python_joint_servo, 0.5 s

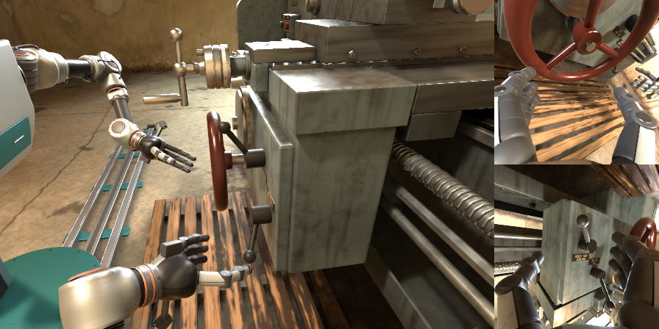R joints 75 70 -113 112 -61 -15 34, 576 -237 554, 75 55 -37, -64 75 -17, 100, tips 0 -59 145, 23 58 147, 0 58 147, -23 58 147. L joints 70 71 -125 126 -62 -38 -111, 480 205 543, 79 -53 -30, -33 -79 52, 114, tips 0 67 145, 23 -65 147, 0 -65 147, -23 -65 147. Torso joints 319. Camera 572 -659 989, 12 87 -48, 99 -15 -2
right.servo_j([1.302, 1.223, -1.976, 1.954, -1.061, -0.268, 0.601])
right.gripper.move(0.100)
right.move_thumb(0.000, -0.059, 0.145)
right.move_index(0.023, 0.058, 0.147)
right.move_middle(0.000, 0.058, 0.147)
right.move_ring(-0.023, 0.058, 0.147)
left.servo_j([1.226, 1.243, -2.176, 2.203, -1.079, -0.667, -1.932])
left.gripper.move(0.114)
left.move_thumb(0.000, 0.067, 0.145)
left.move_index(0.023, -0.065, 0.147)
left.move_middle(0.000, -0.065, 0.147)
left.move_ring(-0.023, -0.065, 0.147)
torso.move(0.319)

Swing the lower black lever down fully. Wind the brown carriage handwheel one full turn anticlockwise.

right.servo_j([1.146, 1.027, -2.108, 1.993, -0.955, -0.903, 0.259])
right.move_thumb(0.000, -0.060, 0.145)
left.servo_j([1.032, 1.097, -2.110, 2.104, -1.142, -1.063, -2.135])
left.gripper.move(0.115)
left.move_index(0.023, -0.066, 0.147)
left.move_middle(0.000, -0.066, 0.147)
left.move_ring(-0.023, -0.066, 0.147)
